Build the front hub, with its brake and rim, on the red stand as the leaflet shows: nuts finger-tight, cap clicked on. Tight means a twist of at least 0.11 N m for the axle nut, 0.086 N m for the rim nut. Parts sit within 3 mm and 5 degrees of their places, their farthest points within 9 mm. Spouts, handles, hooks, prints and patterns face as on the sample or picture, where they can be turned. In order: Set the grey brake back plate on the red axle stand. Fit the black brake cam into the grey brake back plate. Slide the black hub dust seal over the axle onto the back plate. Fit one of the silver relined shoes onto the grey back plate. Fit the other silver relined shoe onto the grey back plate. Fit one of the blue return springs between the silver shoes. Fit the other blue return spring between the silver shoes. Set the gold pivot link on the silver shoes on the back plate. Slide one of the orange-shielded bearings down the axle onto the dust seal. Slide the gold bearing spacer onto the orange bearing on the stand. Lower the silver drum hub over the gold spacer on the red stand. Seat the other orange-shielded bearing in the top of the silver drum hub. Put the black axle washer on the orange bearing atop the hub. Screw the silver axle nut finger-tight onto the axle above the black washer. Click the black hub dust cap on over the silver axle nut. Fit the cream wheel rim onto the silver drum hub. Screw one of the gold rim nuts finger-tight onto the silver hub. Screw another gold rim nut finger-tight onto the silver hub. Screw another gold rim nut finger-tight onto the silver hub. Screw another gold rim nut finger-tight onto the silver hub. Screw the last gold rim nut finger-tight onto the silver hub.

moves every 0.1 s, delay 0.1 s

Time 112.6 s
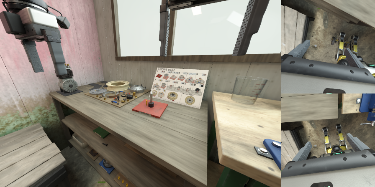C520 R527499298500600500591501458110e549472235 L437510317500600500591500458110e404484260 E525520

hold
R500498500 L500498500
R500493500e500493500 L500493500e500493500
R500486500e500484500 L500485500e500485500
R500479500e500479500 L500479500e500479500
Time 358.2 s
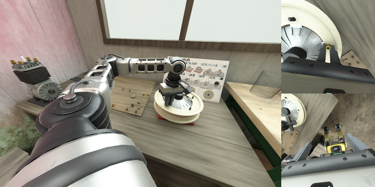C535 R562494271500600501551501414110e545467207 L539587347500600500401500485013e466536351 E560535

L500500499500557500500
L499500499500557500500e499498501
L499500499500557500500
L499500499500557500500
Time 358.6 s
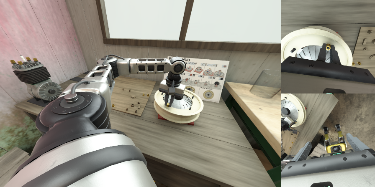C535 R562494271500600501551501414110e545467207 L539587347500600500416500555013e467536351 E560535

L499500500500554500500
L499500500500535500500
hold
hold
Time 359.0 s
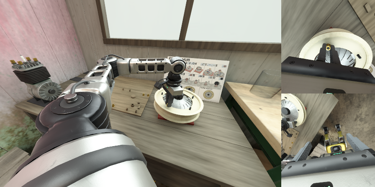C535 R562494271500600501551501414110e545467207 L539587347500600500482500598013e467536351 E560535

hold
L499500500500500499510
L499500500500500500508
hold
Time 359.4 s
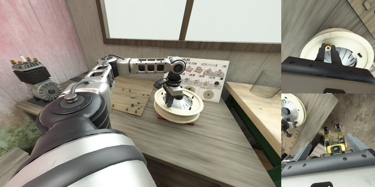C535 R562494271500600501551501414110e545467207 L539587347500600500484500599023e466536351 E560535

hold
L500500500500487499500
L500500500500465499500e499497501
L500500500500449500500
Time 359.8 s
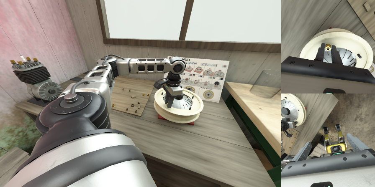C535 R562494271500600501551501414110e545467207 L538587347501600500477500597021e466536351 E560535

L501500500500444500500
L500500500500443500500
L500500500499442500500
L500500500499442500500e500498501
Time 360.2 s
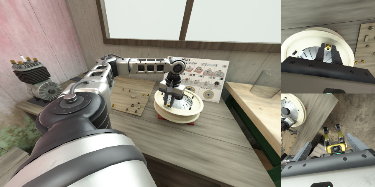C535 R562494271500600501551501414110e545467207 L539587347501600500415500553021e466536351 E560535

L500500500500443500500
L500500500500443500500
L500500500499443500500
L500500500499443500500
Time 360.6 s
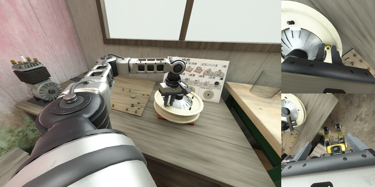C535 R562494271500600501551501414110e545467207 L539588347501600500404501472021e466536351 E560535

L500500500500443500500e500498501
L500500500500443500500
L500500500500443500500
L500500500499442500500
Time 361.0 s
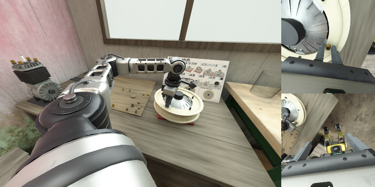C535 R562494271500600501551501414110e545467207 L539587347501600500456501410021e466536351 E560535

L500500500499442500500
L500500500499443500500e500498501
L500500500500443500500
L500500500500443500500
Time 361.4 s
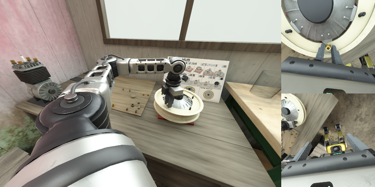C535 R562494271500600501551501414110e545467207 L539588347500600500538500407021e466536351 E560535

L500500499500443500500
L500500500500455500500
L500500500500477500500
hold
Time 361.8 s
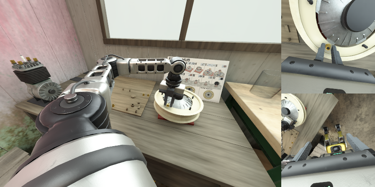C535 R562494271500600501551501414110e545467207 L539587347500600500592500460021e467536351 E560535

hold
L500500500500501500479
hold
hold
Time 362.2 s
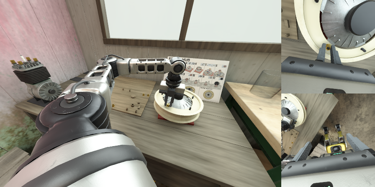C535 R562494271500600501551501414110e545467207 L539587347500600500594500465013e467536351 E560535

hold
L500500500500511500500
L500500500500531500500e499497501
L500500500500546500500
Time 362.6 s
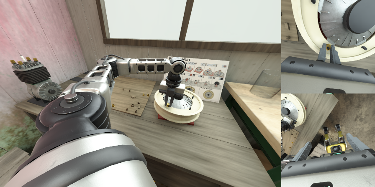C535 R562494271500600501551501414110e545467207 L539587347500600500589500454013e466536351 E560535

L500500500500552500500
L500500500500552500500
L500500500500552500500
L500500500500552500500
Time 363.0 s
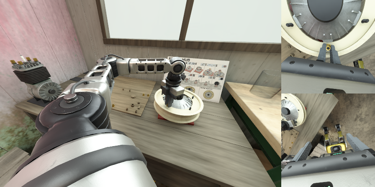C535 R562494271500600501551501414110e545467207 L539588347500600500534500406013e466536351 E560535

L500500500501552500500e500498501
L500500500501552500500
L500500500500552500500
L500500500500552500500
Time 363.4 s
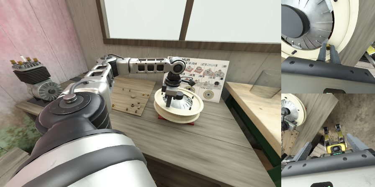C535 R562494271500600501551501414110e545467207 L539587347500600500460500409013e466536351 E560535

L500500500501552500500
L500500500501552500500e500498501
L500500500501552500500
L500500500501552500500
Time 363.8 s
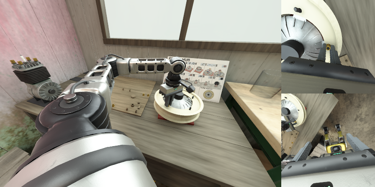C535 R562494271500600501551501414110e545467207 L539588347500600500408500462013e466536351 E560535

L500500500501552500500
L500500500500552500500
L500500500500552500500e499498501
L500501499501552500500
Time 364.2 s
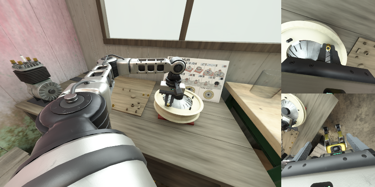C535 R562494271500600501551501414110e545467207 L539588347500600500407500536013e467536351 E560535

L500500500501552500500
L500500500500552500500
L500500500500552500500
L500501500500541500500
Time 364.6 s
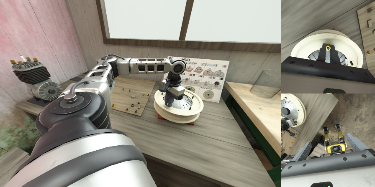C535 R562494271500600501551501414110e545467207 L539588347500600500457500590013e467536351 E560535

L499500500500521500500
hold
hold
hold
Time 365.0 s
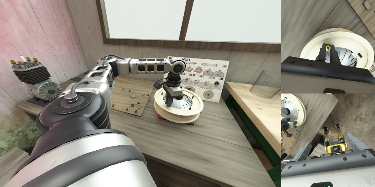C535 R562494271500600501551501414110e545467207 L539588347500600500484500599013e466536351 E560535

L500500500500499500510
L500500500500499500508
hold
hold
L500500500500488500500e499496501
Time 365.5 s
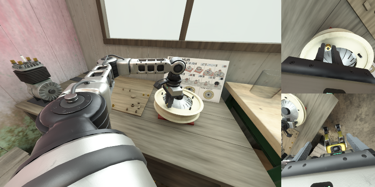C535 R562494271500600501551501414110e545467207 L539588347500600500484500599021e467536351 E560535

L500500500500466500500
L500500500500449500500
L500501500500443500500
L500500500500443499500
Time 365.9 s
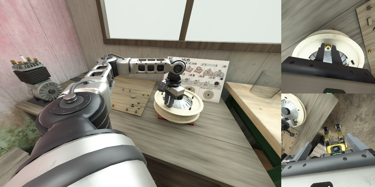C535 R562494271500600501551501414110e545467207 L539588347500600500444500583021e466536351 E560535

L500500500500443499500
L500500500499443500500e500498501
L500500500499443500500
L500500500500442500500
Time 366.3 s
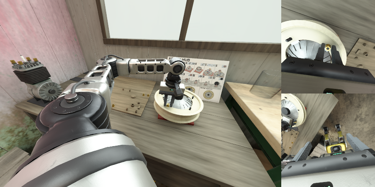C535 R562494271500600501551501414110e545467207 L539588347501600500401501514021e466536351 E560535

L500500500500442500500
L500500500499443500500
L500500500499443500500e500498501
L500500500500443500500
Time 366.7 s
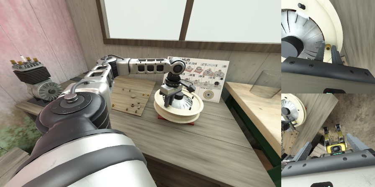C535 R562494271500600501551501414110e545467207 L539588347501600500423501436021e466536351 E560535

L500500500500443500500
L500500499499443500500
L500500500499443500500
L500500500500443500500e500498501
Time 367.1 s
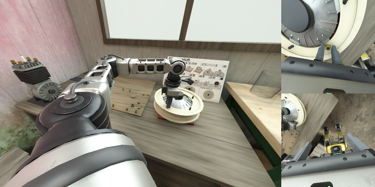C535 R562494271500600501551501414110e545467207 L539588347501600500496500400021e466536351 E560535

L500500500500442500500
L500500500499442500500
L500500500499443500500
L500500500500456500500
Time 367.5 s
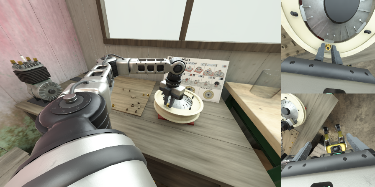C535 R562494271500600501551501414110e545467207 L538588347500600500572500431021e466536351 E560535

L500500500500478500500
hold
L500500500500499500500
L500500500500500500479
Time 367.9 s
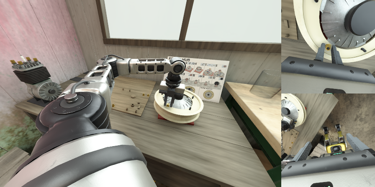C535 R562494271500600501551501414110e545467207 L539588347500600500594500465021e466536351 E560535

hold
hold
hold
L500500500500513500500
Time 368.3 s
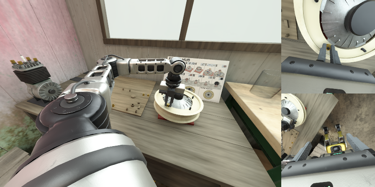C535 R562494271500600501551501414110e545467207 L539588347500600500594500465013e466536351 E560535

L500500500500535500500e499497501
L500500500500551500500
L500500500500556500500
L500500500501557500500
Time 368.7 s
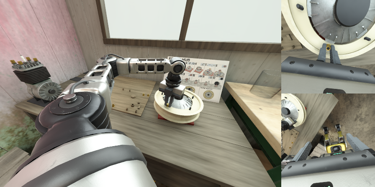C535 R562494271500600501551501414110e545467207 L539588347500600500570500429013e466536351 E560535

L500500500501557500500
L500500500501557500500e500498501
L500500500500557500500
L500500500500557500500
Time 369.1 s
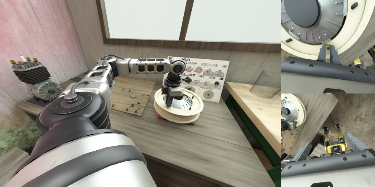C535 R562494271500600501551501414110e545467207 L539588347500600500495500400013e466536351 E560535

L500500500501557500500
L500500500501558500500
L500500500501558500500e500498501
L500500500501557500500
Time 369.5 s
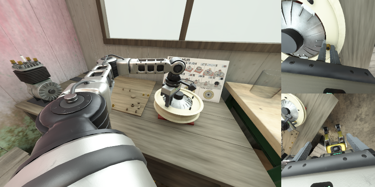C535 R562494271500600501551501414110e545467207 L539588347500600500422500437013e466536351 E560535

L500500500501557500500
L500500500500557500500
L500500500500557500500
L500500499501557500500e499498501
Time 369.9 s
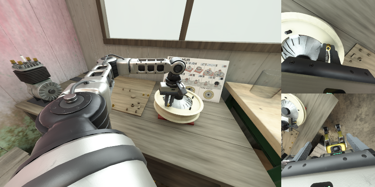C535 R562494271500600501551501414110e545467207 L539588347500600500401500516013e466536351 E560535

L500500499501558500500
L500500500500558500500
L500500500500557500500
L499500500500544500500
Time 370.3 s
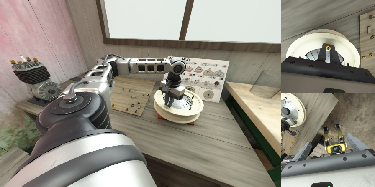C535 R562494271500600501551501414110e545467207 L539588347500600500446500584013e467536351 E560535

L499500500500522500500
L499500500500506500500
L500500500500501500500
hold
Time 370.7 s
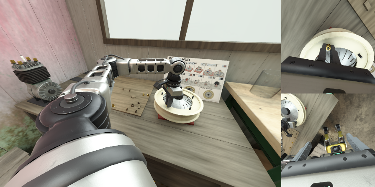C535 R562494271500600501551501414110e545467207 L539588347500600500483500599013e466536351 E560535

hold
L500500500500500500510
L499500500500500500508
hold
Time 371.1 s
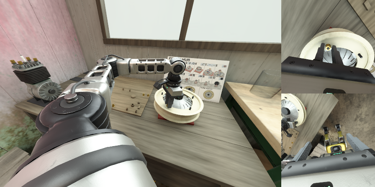C535 R562494271500600501551501414110e545467207 L539588347500600500484500599023e466536351 E560535

L500500500
L501500500500487500500
L501500500500465500500e500497501
L500500500500449500500
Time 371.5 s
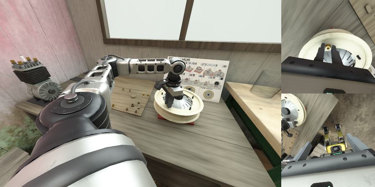C535 R562494271500600501551501414110e545467207 L539588347500600500471500596021e466536351 E560535

L500500500500444500500
L500500500500443500500
L500500500500442499500
L500500500499442499500e499498501
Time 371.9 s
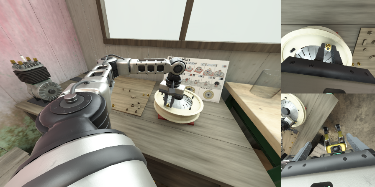C535 R562494271500600501551501414110e545467207 L539588347500600500410500544021e467536351 E560535

L500500500499443500500
L500500500500443500500
L500500499500443500500
L500500500499443500500
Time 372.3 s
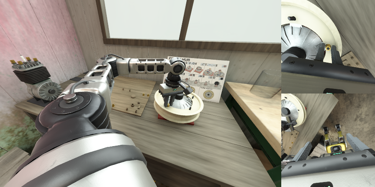C535 R562494271500600501551501414110e545467207 L538588347501600500407501462021e466536351 E560535

L500500500499443500500e500498501
L500500500499443500500
L500500500500443500500
L500500500500442500500
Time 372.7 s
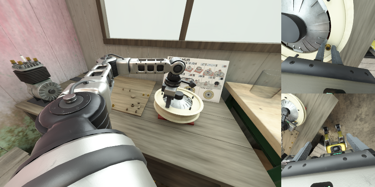C535 R562494271500600501551501414110e545467207 L539588347501600500466500406021e466536351 E560535

L500500500500442500500
L500500500499443500500e500498501
L500500500499443500500
L500500500500443500500
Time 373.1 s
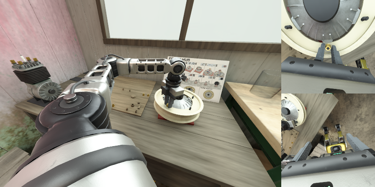C535 R562494271500600501551501414110e545467207 L539588347500600500547500412021e466536351 E560535

L500500500500443500500
L500500500500455500500
L500500500500477500500
hold
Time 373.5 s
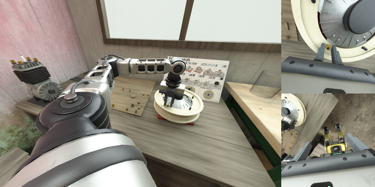C535 R562494271500600501551501414110e545467207 L539588347500600500593500464021e467536351 E560535

hold
L500500500500501500479
hold
hold
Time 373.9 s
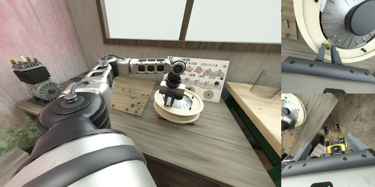C535 R562494271500600501551501414110e545467207 L539588347500600500594500465019e467536351 E560535

hold
L500500500500511500500
L500500500500531500500e499497501
L500500500500546500500
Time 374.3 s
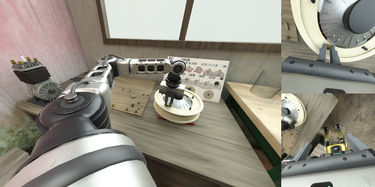C535 R562494271500600501551501414110e545467207 L539588347500600500589500454013e467536351 E560535

L500500500500551500500
L500500500500552500500
L500500500500552500500
L500500500500552500500
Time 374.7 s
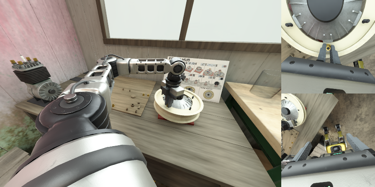C535 R562494271500600501551501414110e545467207 L539588347500600500534500406013e466536351 E560535

L500500500500552500500e500497501
L500500500501552500500
L500500500501552500500
L500500500500553500500
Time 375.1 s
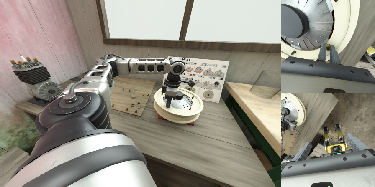C535 R562494271500600501551501414110e545467207 L539588347500600500460500408013e466536351 E560535

L500500500500553500500
L500500500501552500500
L500500500501552500500
L500500500501552500500e499497501
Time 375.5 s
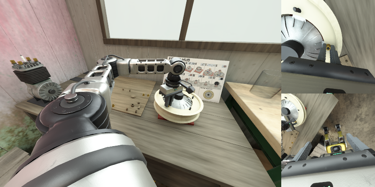C535 R562494271500600501551501414110e545467207 L539588347500600500408500462013e466536351 E560535

L500500500501552500500
L500500500500552500500
L500500500500552500500
L500500500500552500500
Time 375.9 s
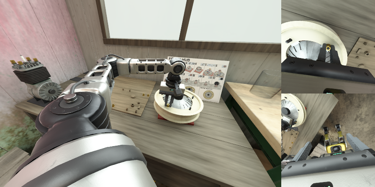C535 R562494271500600501551501414110e545467207 L539588347500600500404500527013e466536351 E560535

L500500500500552500500
L500500500501552500500
L499500500501552500500e498497501
L499500500500541500500
